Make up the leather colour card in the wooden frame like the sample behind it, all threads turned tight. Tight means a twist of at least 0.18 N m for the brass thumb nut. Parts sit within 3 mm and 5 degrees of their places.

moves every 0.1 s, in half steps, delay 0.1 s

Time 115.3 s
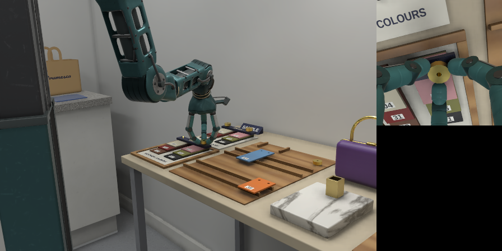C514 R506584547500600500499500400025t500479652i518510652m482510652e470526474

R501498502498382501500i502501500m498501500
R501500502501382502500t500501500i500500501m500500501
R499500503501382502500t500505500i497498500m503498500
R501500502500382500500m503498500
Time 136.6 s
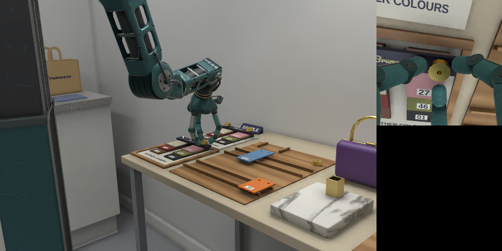C514 R506584547500600499538499408033t500475652i522513652m478513653e474524478

R501500502501398502500t500504500i496498500m505497500
R501502502501398502500t500504500i496498500m505497500
R501502502500400500500i498499500m501499499
R498502501500412500500t500503499i495497498m505497498
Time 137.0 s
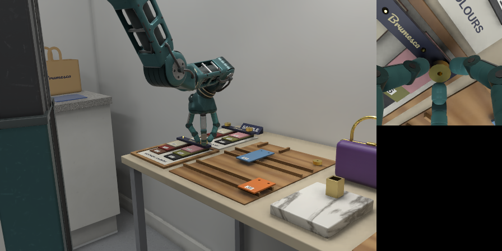C514 R506584547500600500591500457026t500479652i519511652m482510653e482518488

R498500501498448501500t500505498i492496497m507496497
R500500500498480501500m507496497
R500500500
R500502500
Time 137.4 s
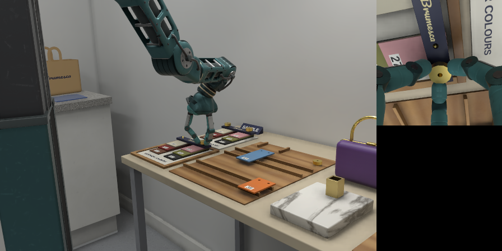C514 R506585547500600499600500498021t500481651i517510652m484509652e486513495

R500504500
R500504500
R500504500
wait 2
Rt500507497i489493494m511494495
Rt500516492i478487486m522488487
Rt500525485i467481475m532482475
Rt500525485i467481474m532482474
R501502502502510499500m531482475
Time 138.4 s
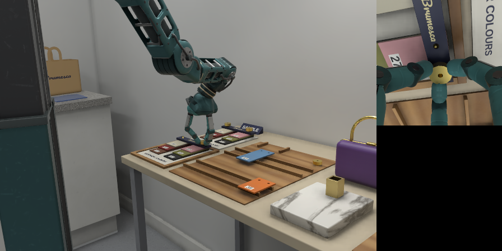C514 R506585547500600499600500498018t500483650i516509651m486508651e486513495

R501502502502542499500
R501502502500570500500
R503502501500584500500
R503502501500586500500
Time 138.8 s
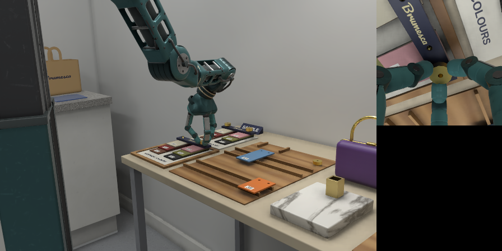C514 R506585547500600500594500466017t500483650i516509651m486508651e484516491

R503502501500588500500
R502502499500588500500
R502500499502588499500
R502502499502586499500
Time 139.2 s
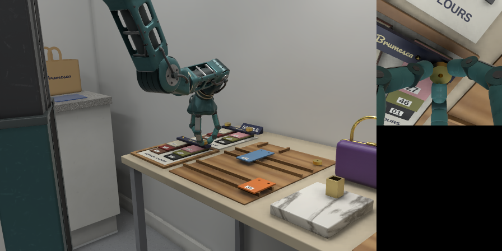C514 R506585548500600499557499418017t500483650i516509651m486508651e478522482

R502502499500586500500
R502502499500588500500
R502502496500588500500t500524486m531483476
R502500496502576499500
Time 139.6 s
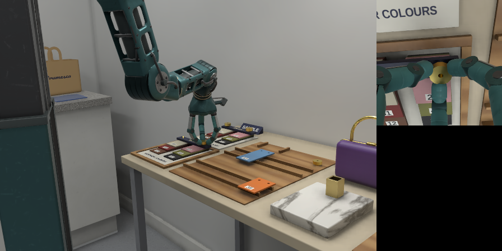C514 R506585548500600500500500400018t500483650i516509651m486508651e471525475

R501500497501546497500m531483476
Rm532483476
R501502497500506500500m533483475
Rm533483475
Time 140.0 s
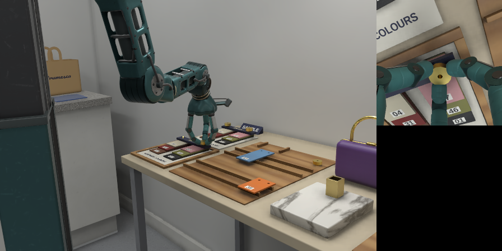C514 R506585548501600500473500404018t500483650i515509651m485509651e468526473

Ri469482475m534482474
Rt500516492i478488486m524488485
Rt500504498i494497497m506497497
Rt500499500i501500500m500500501
R499502498t500499500i501501500m499500500
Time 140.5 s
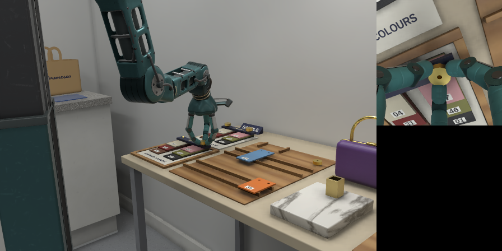C514 R506585548500600500472500404020t500483651i515509651m483510652e468526473

Rt500498500i501501500m499500500
hold
hold
hold
Rt500501499i500500499
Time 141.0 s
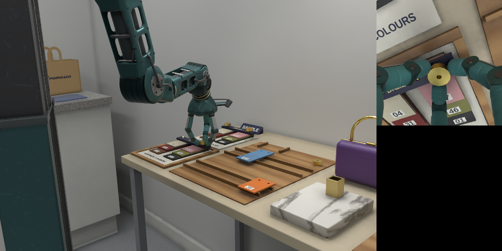C514 R506585547500600500472500404024t500480651i517510651m482510652e468526473

hold
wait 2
R500494500498464501500t500499500i501500500m499501500
R500490500498428501500t500495502i501501502m501499501
R500492500500412500500i499500502
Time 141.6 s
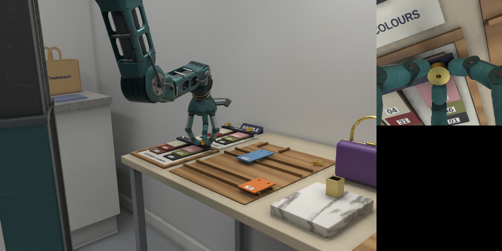C514 R506585547500600499488499401025t500479651i518510651m482510652e469526473

R500498500502412499500m502499500
R501502502501412502500t500501500i499499499m503498498
R501502502501418502500t500505499i495497497m507496497
R501500502501446502500t500506498i494496497m507496497
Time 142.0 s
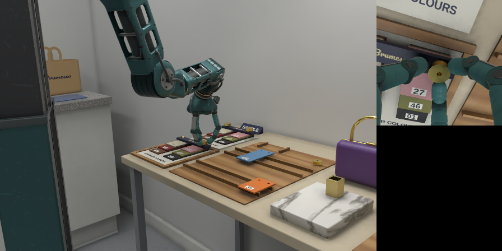C514 R506585547500600500549500413025t500476652i518510652m484509652e474524478

R501500502500478500500
hold
R500502500
R502504499
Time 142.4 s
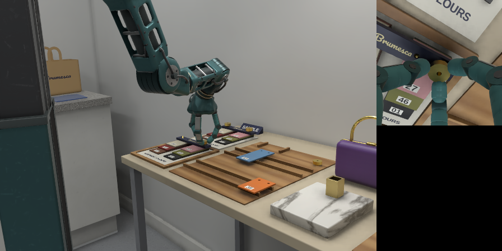C514 R506585547500600500563500422021t500479651i517510652m486508651e477522481

R502504499i494497497
hold
R500504500
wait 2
Rt500509497i486492493m514493493
Rt500519491i475486484m525486483
Rt500525486i467481475m532482474
hold
R503502501500510500500i467481475m531483475
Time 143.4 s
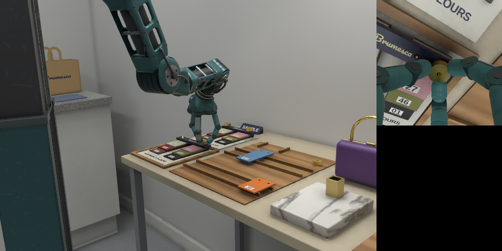C514 R505585547500600500563500422018t500481651i516509651m487507651e477522481

R503502501500528500500
R503502501500540500500
R502502499500546500500
R502502499500546500500
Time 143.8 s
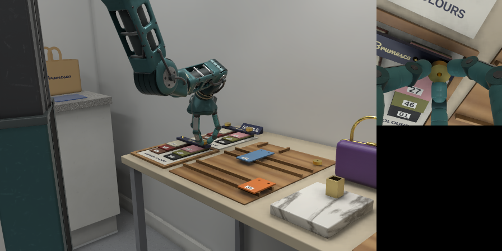C514 R506585547500600500550500413018t500481651i516509651m487507651e476523479

R500502500500546500500
R499502503500546500500i471483477m530484476
R499500503499546498500
R501500504499546498500t500527485i472484478m529484477
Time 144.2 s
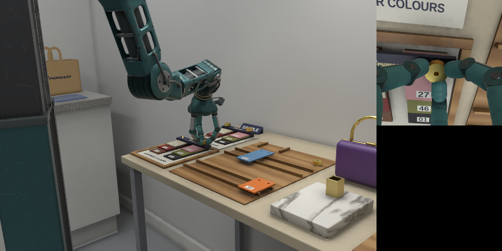C514 R506585547499600500520500402017t500479651i513508650m489507650e472525476

R502500506502548499500
R503500505502548499500
R503500505502546499500
R503500505499538498500i473483479m528484478
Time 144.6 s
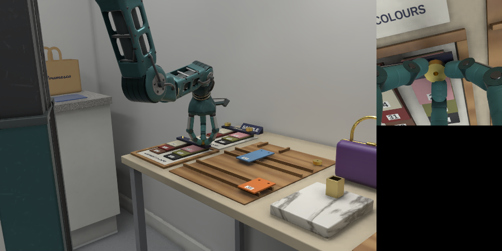C514 R505585547500600500489500401017t500478651i513508650m489506650e469526473

hold
Rt500528484i473483479m527483478
Ri473483479m527483478
Ri473483479m527483478
R501500502500500500500i474483479m527483478
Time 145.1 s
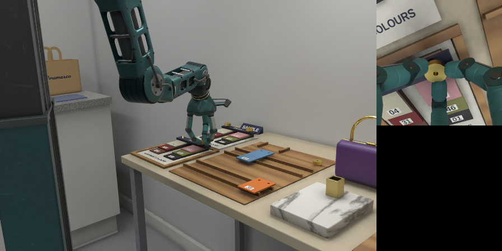C514 R505585547500600499474499403017t500478651i513508650m489506650e468526473

Ri474482479m527483478
Ri474482479m526482478
Ri474482479m526482478
R500500500500500500500i474482479m526482478
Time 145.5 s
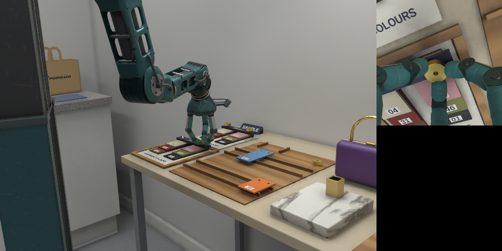C514 R505585547500600500475500403017t500478651i513508650m489506650e468526473

Ri474482480m526482479
Ri474482480m526482479
Ri475481480m525482479
Rt500521490i481486487m519486486
Rt500506498i494496497m506496497
Rt500499500i501500500m499500500
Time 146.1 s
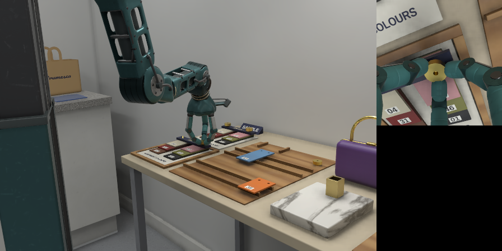C514 R505585547500600500477500403017t500478651i513508650m489506650e468526473

Rt500499500
hold
Rm500500499
hold
Rt500501499
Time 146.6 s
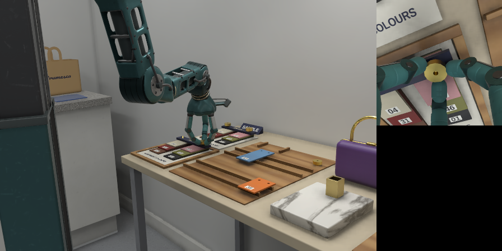C514 R505585547500600500476500403022t500475652i515509650m487508650e468526473

hold
Rm502499500
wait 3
R501500502500502500500t500496500i506503500m494503500
R505500504500506500500t500494500i509505501m489506501
R505500504500508500500t500494500i509505501m487507501
Rt500498501i505503502m493504502
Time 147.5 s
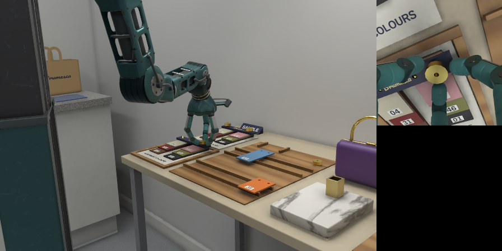C514 R506585547500600500473500404034t500471652i521512651m480511651e468526473

Rt500502501i502501501
R500498500t500500501i501501501m499501501
R502484499502500499500t500501500m501500500
R505460497502500496500t500505499i493496498m507496498
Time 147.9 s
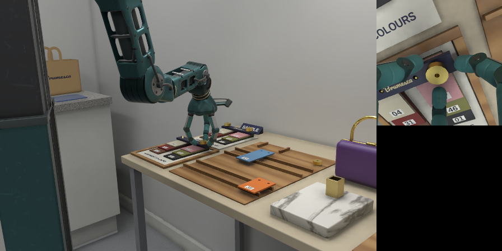C514 R506585547500600500472500404041t500470653i525514652m475514653e468526473

R521452484508498490500t500502500i499499500m501499500
R542462470517498479500t500505499i494496498m507496498
R557474460523496473500t500499501i502501501m498501501
R562476456523496470500
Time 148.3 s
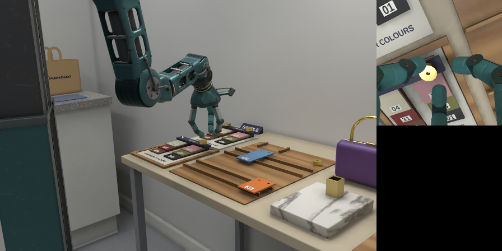C514 R512576543510599508473511404031t500475652i520512651m480512651e466528468

R564476455525496469500m496502501
R565478457524496467500t500499500
R570482453522498468500
R580484447521498470500
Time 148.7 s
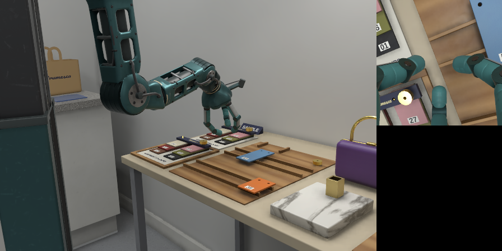C514 R526571535531591526481533407037t500472653i523513652m477513653e460529457

R590490440514498471500
R594496440508498476500
R595502441501498483500
R598510442495498489500
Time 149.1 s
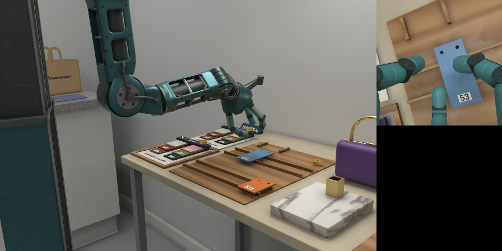C514 R545569522547581535489544411038t500472653i523513652m476514653e458529454

R597516443489498495500
R597520443484498501500
R593524445479500504500
R590526447477500506500
